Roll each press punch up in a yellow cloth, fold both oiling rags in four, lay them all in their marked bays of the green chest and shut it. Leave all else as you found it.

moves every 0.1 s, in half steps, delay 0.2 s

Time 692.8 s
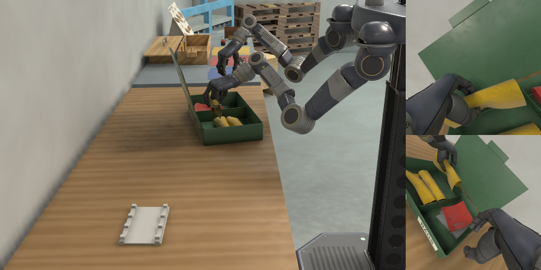C522 R525633757494600496418493443040t515520624i523574625m506574625r490540566l479539559e603633759 L504644679461592504589536528013t514469623i526441626m506441625r490457556l478458551e578640620

L502504497499500502500e497498493
L502498497
hold
hold
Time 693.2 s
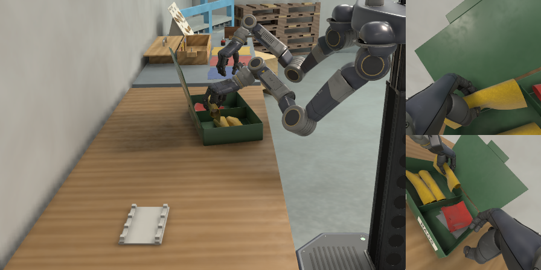C522 R525633757494600496418493443040t515520624i523574625m506574625r490540566l479539559e603633759 L503646679460592503588537528013t514469623i526441626m506442625r490457556l478458551e579640618

hold
hold
L503494495
hold
L503496495
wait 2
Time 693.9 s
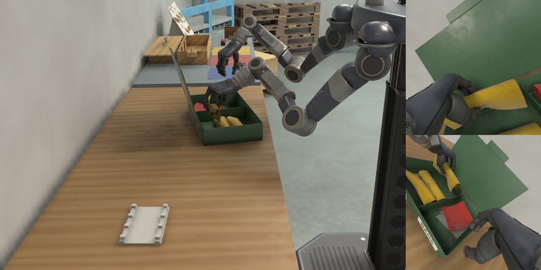C522 R525633757494600496418493443040t515520624i523574625m506574625r490540566l479539559e603633759 L503646679460592503588537528013t514469623i526441626m506442625r490457556l478458551e579640618

hold
L502496497
L502500497
L502504497501500503500
L501506498
L499510497501498503500
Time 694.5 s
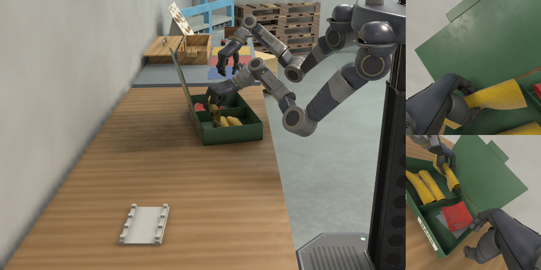C522 R525633757494600496418493443040t515520624i523574625m506574625r490540566l479539559e603633759 L503647679459591503588538528013t514469623i526441626m506442625r490457556l478458551e579641618

L501512496499498502500
L502514497499498502500
L501512498501500503500
L501512498499500504500
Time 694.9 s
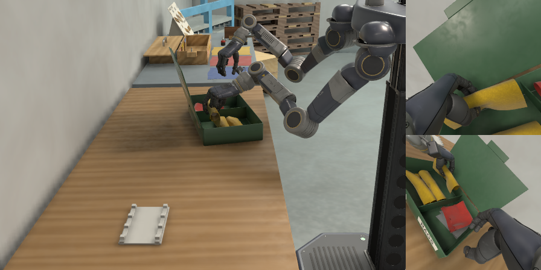C522 R525633757494600496418493443040t515520624i523574625m506574625r490540566l479539559e603633759 L503650678458591502587539529013t514469623i526441626m506442625r490457556l478458551e580642617

L501512496
L501514496499498502500
L501514496499498502500
L501514498499500504500
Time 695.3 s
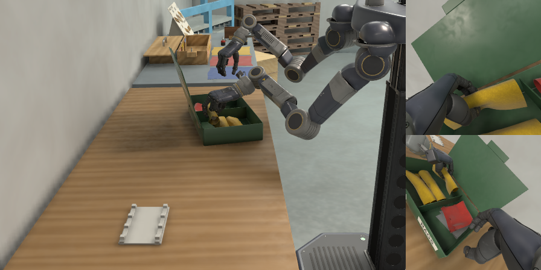C522 R525633757494600496418493443040t515520624i523574625m506574625r490540566l479539559e603633759 L502654678456590501586541529012t514469623i526441626m506442625r490457556l478458551e581643617

L499512497
L501512496501498503500
L502512497
L504514498
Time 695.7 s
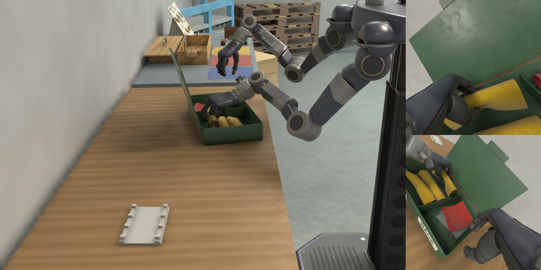C522 R525633757494600496418493443040t515520624i523574625m506574625r490540566l479539559e603633759 L501658678454589501585544530012t514469623i526441626m506442625r490457556l478458551e583644616

L504514498
L507512500501500496500
L512508501503500492500
L513504499504500491500
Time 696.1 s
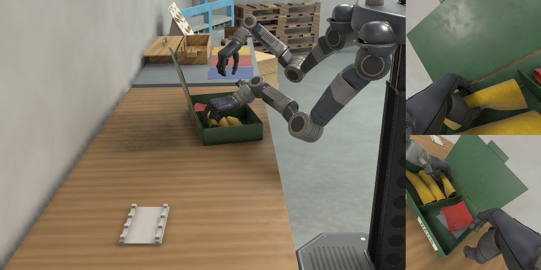C522 R525633757494600496418493443040t515520624i523574625m506574625r490540566l479539559e603633759 L502662678455589501585543530012t514469623i526441626m506442625r490457556l478458551e584645616

L514504500504500491500
L512504501503500492500
L508506498502500494500
L505504496502500494500
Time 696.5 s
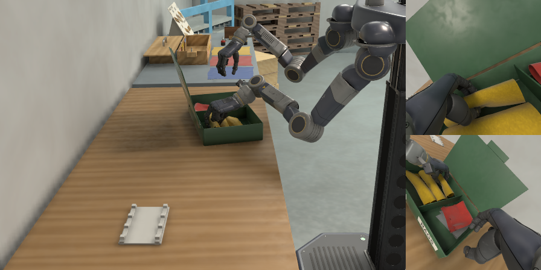C522 R525633757494600496418493443040t515520624i523574625m506574625r490540566l479539559e603633759 L504664678461592503588536531012t514469623i526441626m506442625r490457556l478458551e584645617

L504504498
L501502498502500497500
hold
L502496497
